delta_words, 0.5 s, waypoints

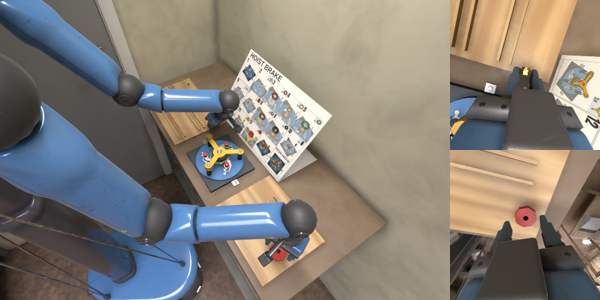R 147 725 191, 0 100 0, 80 0 -60, 60. L -58 763 700, -28 89 35, 78 0 62, 25. Base. Camera 790, -1 80 60, 100 1 0

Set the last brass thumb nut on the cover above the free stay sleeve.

R right 0 L up 8 close 6 B500500500
